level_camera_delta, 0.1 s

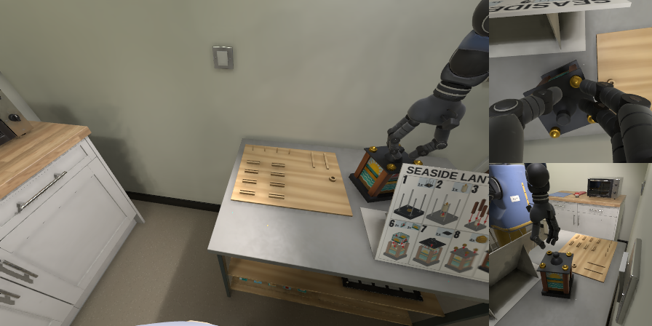R 498 376 458, 0 100 0, -94 0 34, 24, tips 0 -24 177, 15 23 178, -15 23 178. Base. Camera 612, 0 68 74, 100 1 0

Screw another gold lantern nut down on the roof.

R510493502500454499501t500500500i500500500m500500500 B500500500
